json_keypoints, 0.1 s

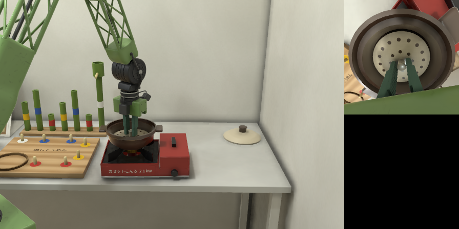R 643 25 123, -1 0 -100, 24 -97 0, 22. Base. Camera -173 -912 668, 69 63 -35, 67 -74 1
{"arm": {"points": [643.7, 25.2, 243.3, 637.7, 45.3, 123.3, 647.9, 4.6, 123.3]}, "base": [0.0, 0.0, 0.000]}

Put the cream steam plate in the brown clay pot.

{"arm": {"points": [643.6, 25.2, 243.7, 636.6, 49.5, 123.7, 648.9, 0.5, 123.7]}}
